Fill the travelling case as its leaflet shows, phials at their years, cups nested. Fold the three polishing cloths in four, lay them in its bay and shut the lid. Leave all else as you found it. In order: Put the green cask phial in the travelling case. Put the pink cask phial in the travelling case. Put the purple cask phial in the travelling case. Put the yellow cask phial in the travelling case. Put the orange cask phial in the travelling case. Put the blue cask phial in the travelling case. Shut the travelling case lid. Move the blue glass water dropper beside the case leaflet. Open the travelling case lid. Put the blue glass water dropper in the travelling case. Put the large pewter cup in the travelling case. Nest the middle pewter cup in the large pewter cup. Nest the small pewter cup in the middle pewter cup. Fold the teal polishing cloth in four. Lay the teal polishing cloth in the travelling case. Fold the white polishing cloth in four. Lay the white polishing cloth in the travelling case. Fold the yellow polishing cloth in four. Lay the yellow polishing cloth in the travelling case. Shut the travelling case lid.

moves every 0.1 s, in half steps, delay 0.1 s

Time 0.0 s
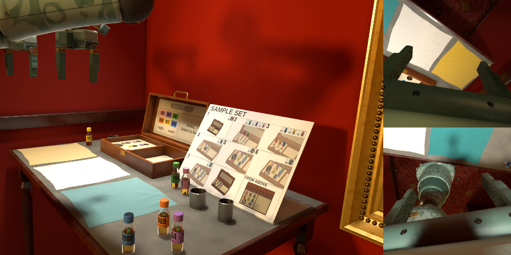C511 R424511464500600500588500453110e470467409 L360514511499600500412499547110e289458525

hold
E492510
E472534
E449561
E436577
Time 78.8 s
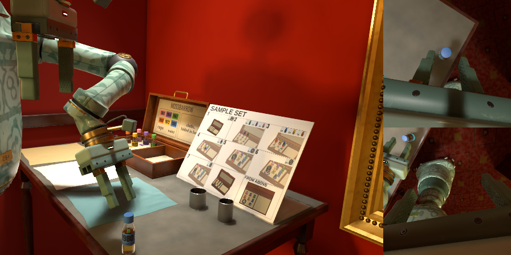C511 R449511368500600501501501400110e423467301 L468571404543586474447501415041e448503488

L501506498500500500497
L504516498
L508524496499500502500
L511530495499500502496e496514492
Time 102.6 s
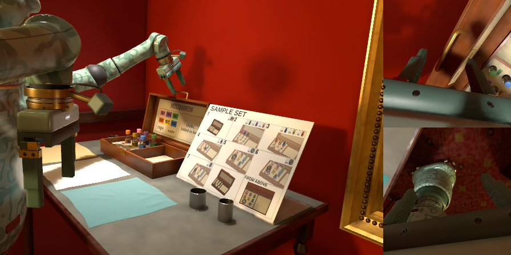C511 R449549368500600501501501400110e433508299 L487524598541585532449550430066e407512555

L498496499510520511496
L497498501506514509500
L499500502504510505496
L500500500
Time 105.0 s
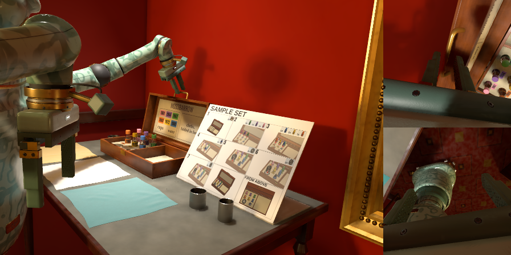C511 R449549368500600501501501400110e433508299 L490527600538587533434550443024e410512554

L504512505
L502506504
L502504501
hold
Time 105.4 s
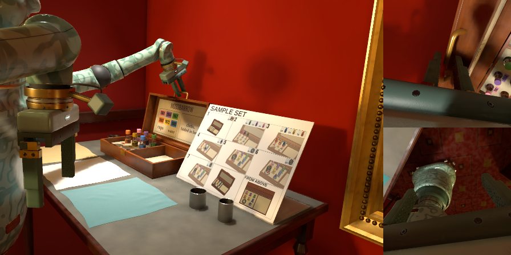C511 R449549368500600501501501400110e433508299 L491530601538586533435550444021e411513554

hold
L500498500500500500494
hold
L498500499500500500495
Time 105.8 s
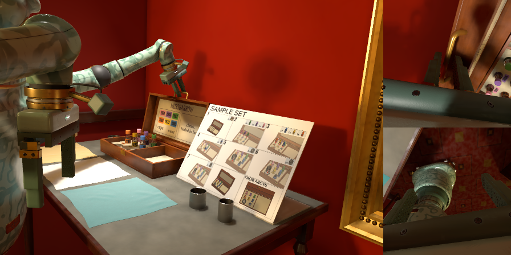C511 R449549368500600501501501400110e433508299 L491531601538586533435550444015e411513554

hold
L497500501500500500497
hold
hold
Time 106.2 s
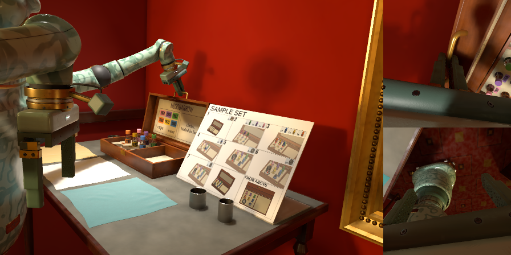C511 R449549368500600501501501400110e433508299 L491530601538586533434551444008e411513554

hold
L492498495497498501497
L484494487
L473490480497498501500
L465488473497498501500
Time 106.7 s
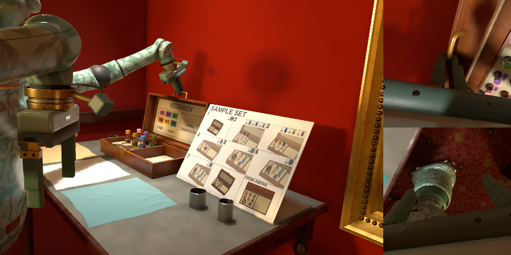C511 R449549368500600501501501400110e433508299 L489530600538587533434550444008e408513555

L456488464496498502500
L449490457
L444494454494498501500
L439496451493498503500
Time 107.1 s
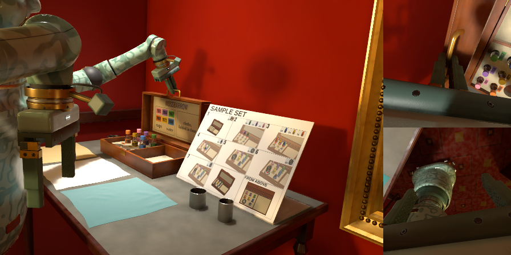C511 R449549368500600501501501400110e433508299 L481528593537587532433549444008e400515557

L439502451
L442506450493498503500
L441512452
L441516452495498504500
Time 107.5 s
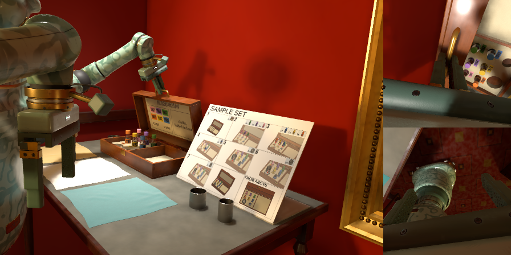C511 R449549368500600501501501400110e433508299 L469528582535589530432546443008e389519559

L441522452495498504500
L444526454495498504500e452524500
L446532455495500504500
L448536456495500504500
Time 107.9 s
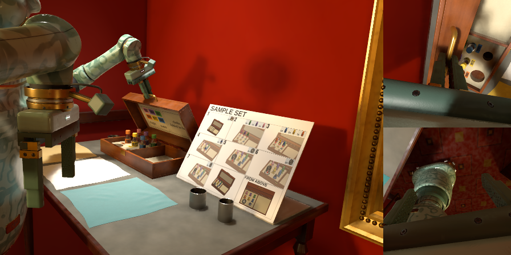C511 R449549368500600501501501400110e433508299 L457533572533590529431544442008e378523559

L449540457495498504500e443512489
L453544459
L456546464496500502500
L461546468495500504500
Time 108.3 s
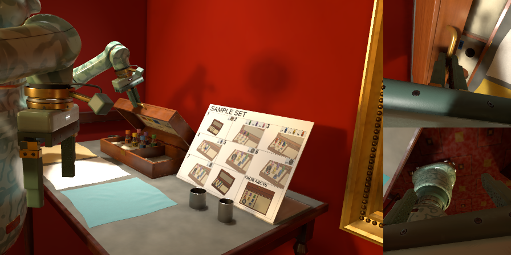C511 R449549368500600501501501400110e433508299 L445543562531591527431541440008e364528556

L467546471
L470542476498500503500
L479534481498500503500
L484524487e487514494
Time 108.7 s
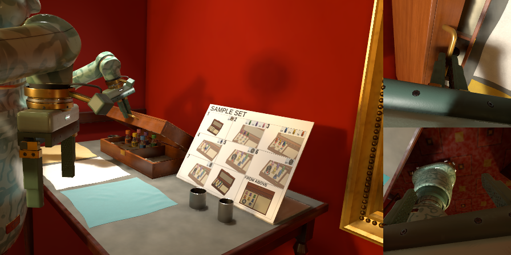C511 R449549368500600501501501400110e433508299 L439552557529592525430538440008e358532554

hold
L497500498
hold
hold
L493508496
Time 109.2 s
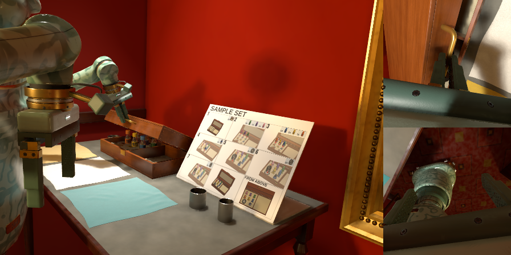C511 R449549368500600501501501400110e433508299 L437556555528593524430537439008e356534553

L489520491499500502500
L486530488
L483536486498500503500
L484538487
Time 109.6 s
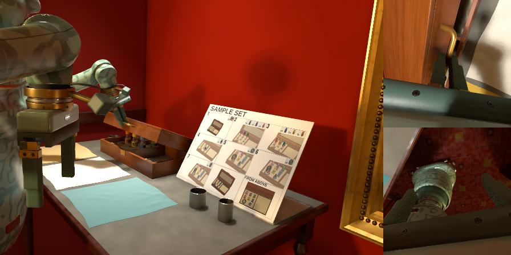C511 R449549368500600501501501400110e433508299 L435560554528593524430537439008e353535551

L488534490e486516488
L490526493499500502500e491514492
L493516496e492510495
L495508497
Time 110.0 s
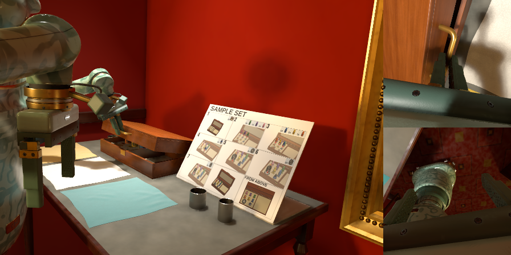C511 R449549368500600501501501400110e433508299 L433568551527594523429535439008e349539549

hold
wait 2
L498498499500500500504
hold
hold
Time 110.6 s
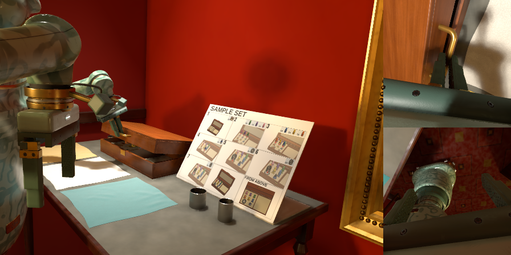C511 R449549368500600501501501400110e433508299 L432569551527594523429535439008e349539549

hold
hold
hold
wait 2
L500498500500500500496
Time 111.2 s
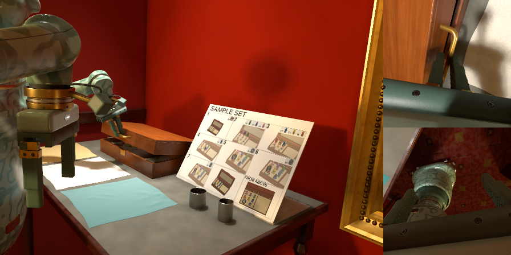C511 R449549368500600501501501400110e433508299 L432569551526594522429535438012e349539549

hold
hold
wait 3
L501500503500500500497
hold
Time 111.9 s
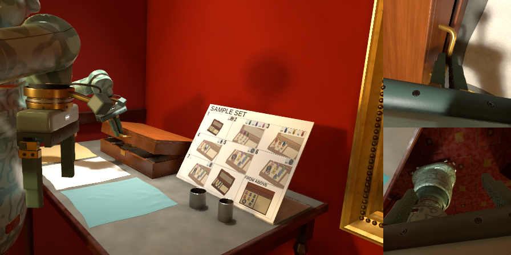C511 R449549368500600501501501400110e433508299 L432569551526594522429534438008e349539549

L501502503
L500508500
L498514499
L497518498
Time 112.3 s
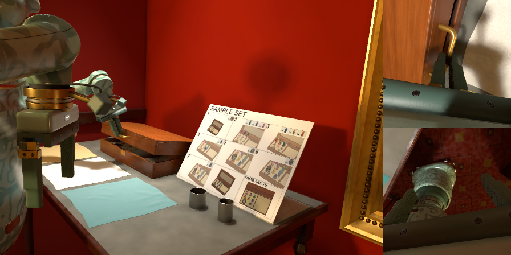C511 R449549368500600501501501400110e433508299 L432570550526594522429534438008e349539548

L497522498
L497524498499500502500
L497520498
L497518498
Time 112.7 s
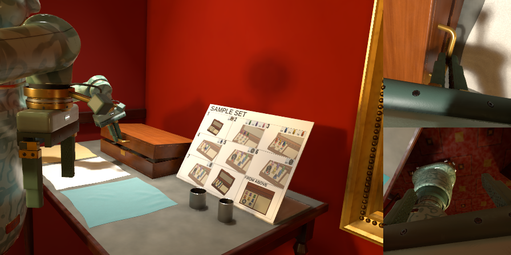C511 R449549368500600501501501400110e433508299 L431575550525594522429533438008e347540547

L497516498
L498514499
L498512499
L498512499499502502500e497492501
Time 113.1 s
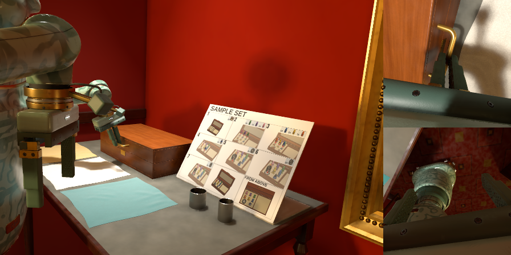C511 R449549368500600501501501400110e433508299 L430578549526594522429534438008e346541546

L498514499e499488502
L498514499498500503500
hold
L498512499498500503504
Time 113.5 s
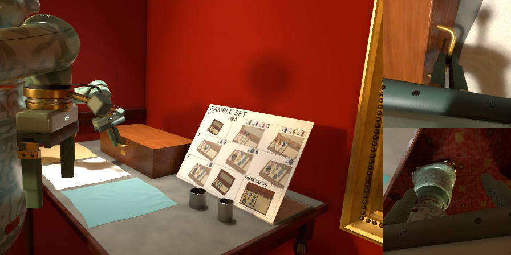C511 R449549368500600501501501400110e433508299 L430578549526594522429534438008e346539547

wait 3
L497512498
hold
hold
L497506498496502502512
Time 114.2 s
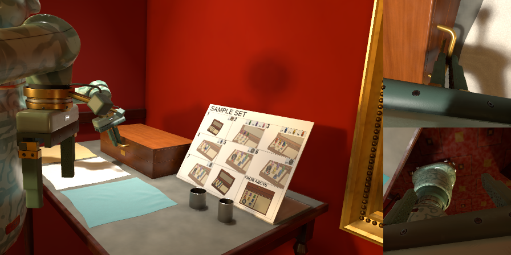C511 R449549368500600501501501400110e433508299 L430578549526594523429534438008e346539547

L497500498496502502514
L495482497500500500500
L491464492
L491452492e501490503
